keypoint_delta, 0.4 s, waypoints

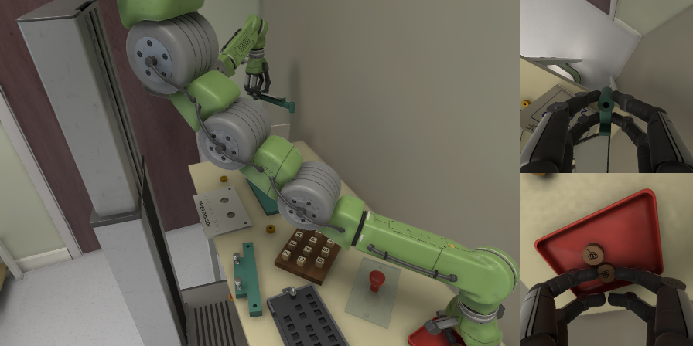R 393 703 362, 19 98 3, -16 0 99, 19, tips 18 -17 130, 18 18 131, -18 9 127, -18 -9 127. L -28 505 1305, 0 100 0, 67 0 74, 11, tips 19 13 145, 18 -14 145, -18 -14 145, -18 13 146. Base. Camera 1514, -2 57 82, 100 4 0

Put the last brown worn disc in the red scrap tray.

R500499500501501495500501505t500497500i500503500m500503500r500497500 L500499500493500491508500508t499472485i501542473m501546462r501454463 B500500500
